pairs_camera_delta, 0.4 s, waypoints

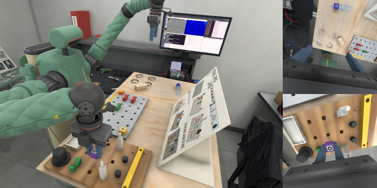R -152 192 498, -7 86 51, 94 22 -24, 25. L 74 -354 938, -7 85 52, -27 49 -83, 110. Base. Camera 1581, 6 -85 -52

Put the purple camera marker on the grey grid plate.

R: position x=+56 y=-74 z=+117 rotation rx=+0.1 ry=+0.0 rz=-0.1 grip=-11 | L: position x=+1 y=+0 z=+0 | base forward=+0 left=+0 turn_left=+0.0
